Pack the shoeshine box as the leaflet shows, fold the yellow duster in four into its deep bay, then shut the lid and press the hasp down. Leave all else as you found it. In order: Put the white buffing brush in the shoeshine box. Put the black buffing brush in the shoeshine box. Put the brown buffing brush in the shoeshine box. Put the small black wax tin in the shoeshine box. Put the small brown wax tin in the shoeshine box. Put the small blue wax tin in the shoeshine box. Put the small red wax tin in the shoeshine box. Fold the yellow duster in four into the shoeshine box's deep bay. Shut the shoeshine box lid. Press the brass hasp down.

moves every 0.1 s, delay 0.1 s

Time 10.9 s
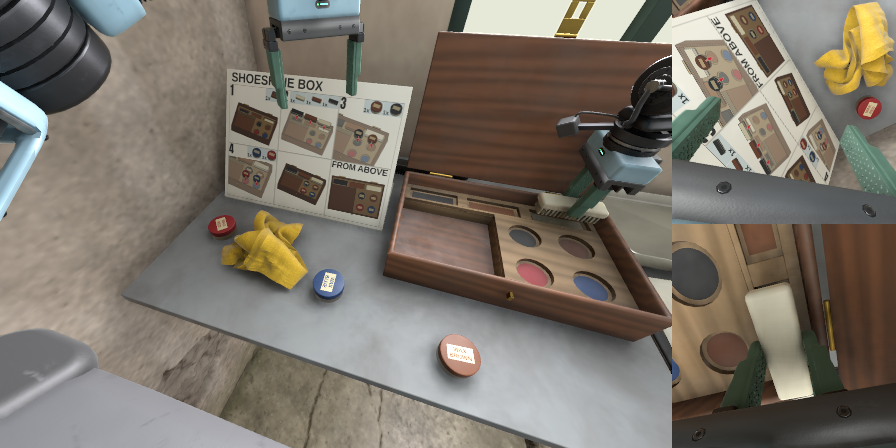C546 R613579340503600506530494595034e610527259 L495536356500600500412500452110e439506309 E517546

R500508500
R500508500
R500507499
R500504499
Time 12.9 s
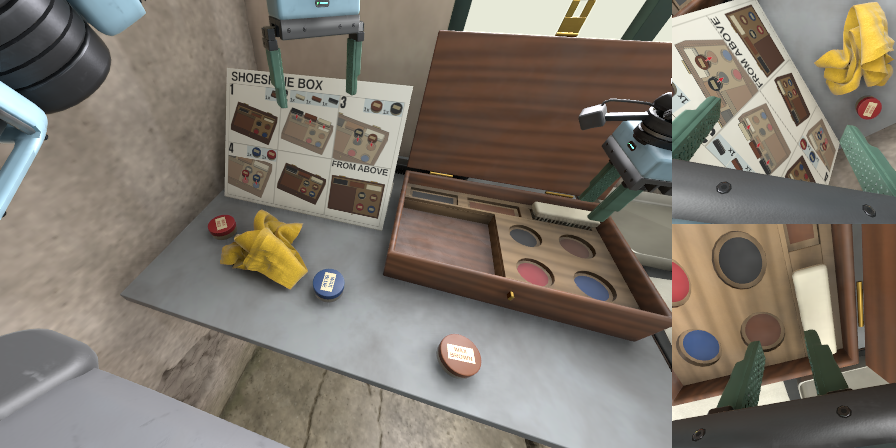C546 R609569327503600506530494595038e618521250 L495536356500600500412500452110e439506309 E517546

R492485475
R494490484
R497496492
hold
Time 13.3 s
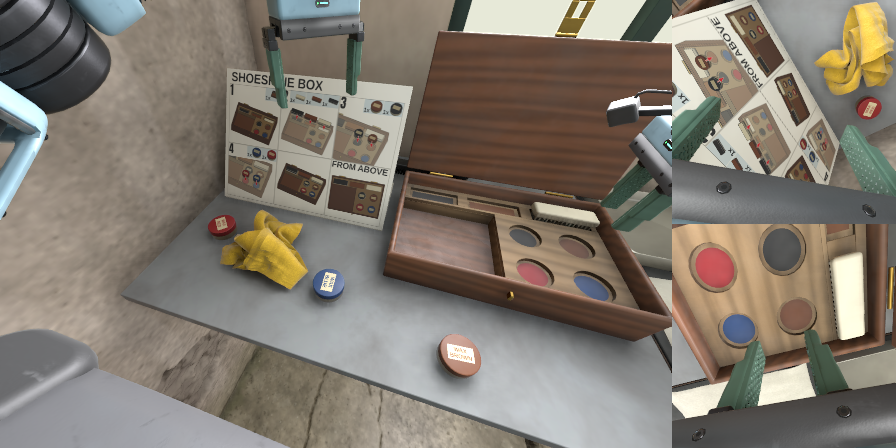C546 R606564318503600506530494595038e624518241 L495536356500600500412500452110e439506309 E517546

hold
hold
R500497500 L500498500
R500491500e501502501 L500492499e501503503
R500483500501500500500e502501502 L500484499e503504505
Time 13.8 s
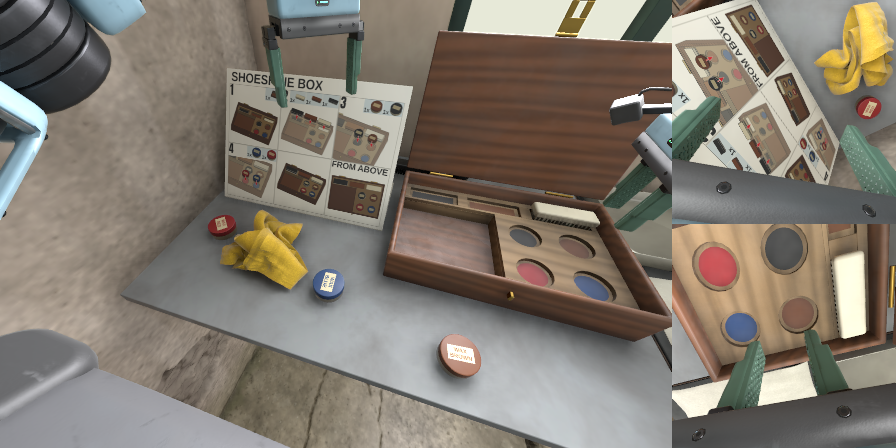C546 R606563318503600505530494595038e624518240 L495536356500600500412500452110e439506309 E517546

R500478500e500495501 L499478500e506498504
R500474500e498490502 L499474500500499500500e509491501
R500471500e497488503 L500471500e508482497
R500474500e497487502 L500474500e505478496
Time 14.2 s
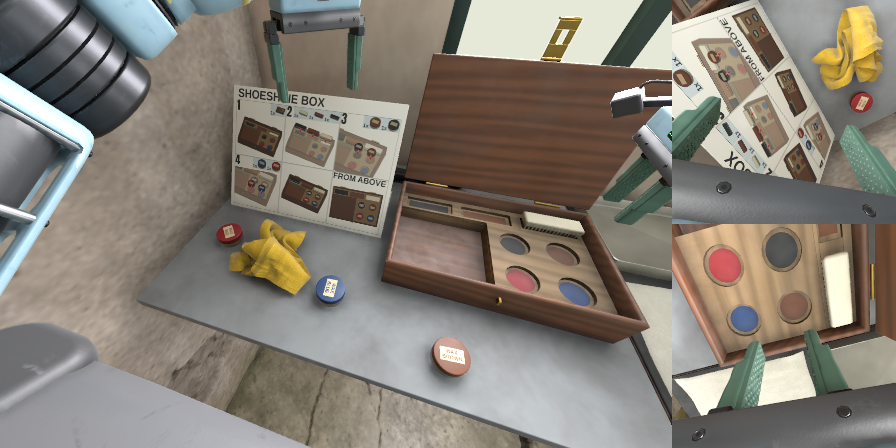C546 R607562320503600506530493595038e625524243 L495534357500600501412501452110e442513312 E517546

R500478500e497486501 L500478499e503478496
R500479500e497486501 L500480500e503479496
R500479500e497485501 L500480500e504479496
R500483500e497487501 L500482500e504481496
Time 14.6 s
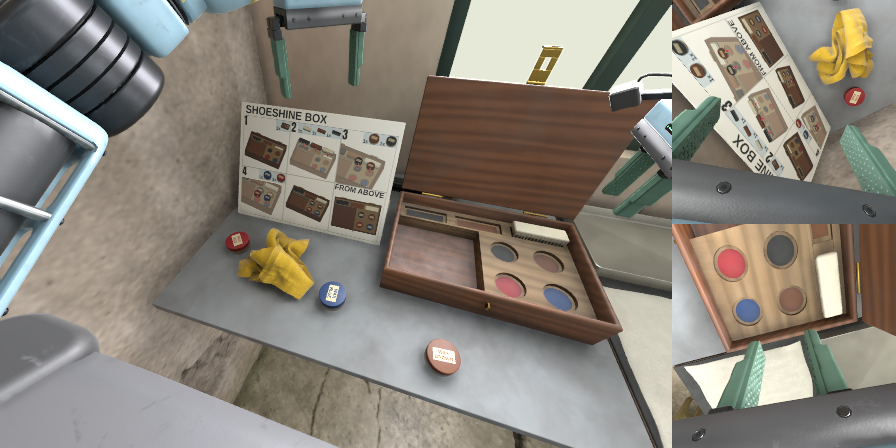C546 R608561323503600506530493595038e624529247 L496534360500600501412501452110e445514313 E517546

R500489500e497492501 L500489501e503487498
R500496500499500500500e498497501 L501497501499500500500e501492500
R500501501
hold
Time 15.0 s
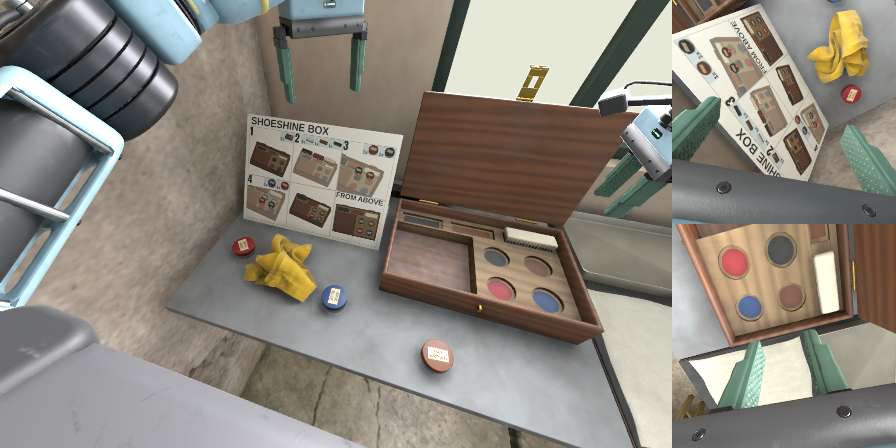C546 R608564325503600506530494595038e624532250 L497537363500600500412500452110e447515315 E517546

hold
hold
hold
B501498500
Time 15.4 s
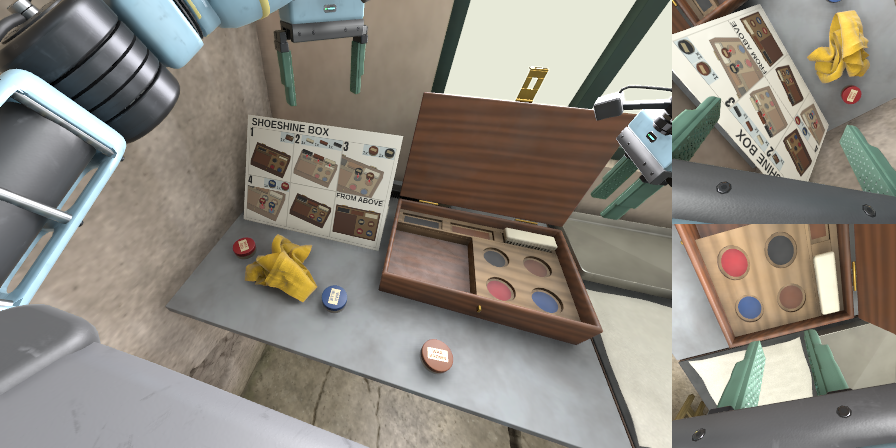C546 R608565325503600505530494595038e623533251 L497538363500600500412500452110e447516315 E517546

B505494500
B510488500
B514482500
B518477501
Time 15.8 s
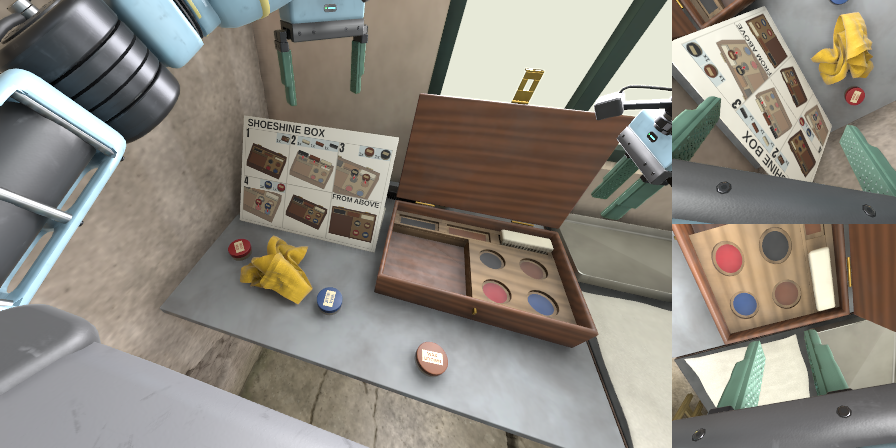C546 R609565325503600505530494595038e623533250 L497537363501600500412501452110e446516315 E517546

B522473501
B525469501
B526466501
L501500501 B527465501
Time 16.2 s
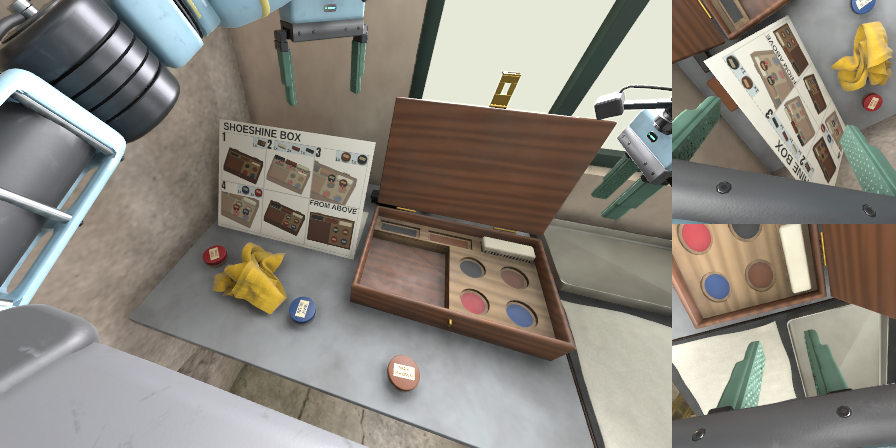C546 R609565325503600505530494595038e622533249 L497538363500600500412500452110e445516314 E517546

B528465501
B528465501
B526467501
B524469501
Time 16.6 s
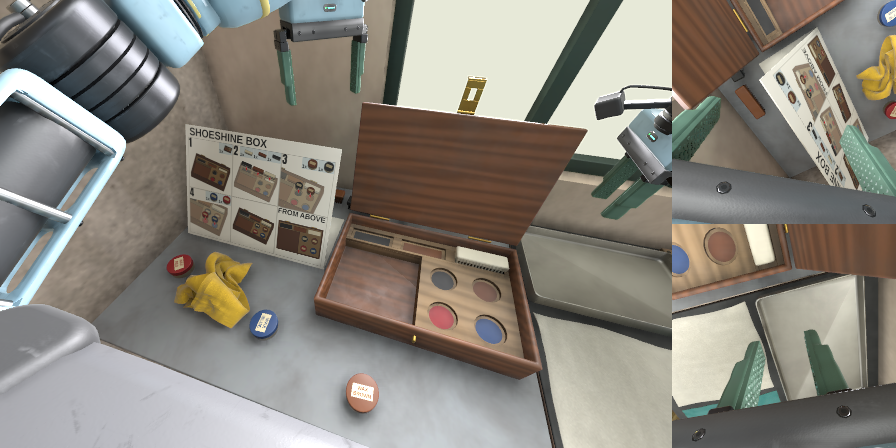C546 R608565325503600505530494595038e621533249 L497538363500600500412500452110e445516314 E517546

B522472500
B518477500
B514482501
B511487501
